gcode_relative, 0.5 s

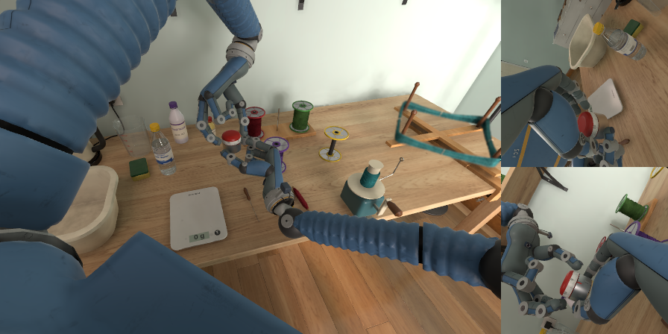R 600 402 170, -3 99 14, 100 3 0, 33, tips 26 33 198, 27 114 200, 11 72 101, -19 69 90. L 599 419 221, -26 -45 -86, 86 -51 0, 72, tips 26 -25 198, 41 -122 200, 11 -123 200, -18 -64 101. Head 30 42. Camera 94 46 645, 64 37 -68, 50 -87 0

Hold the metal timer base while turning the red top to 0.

T1 G91 G1 X0.0 Y0.0 Z0.0 A0.0 B0.0 C0.0 S18.6
T2 G91 G1 X0.7 Y-0.6 Z0.0 A0.0 B-0.1 C-8.8 S70.4
T2 M100 (ring) -0.3 -0.2 2.2
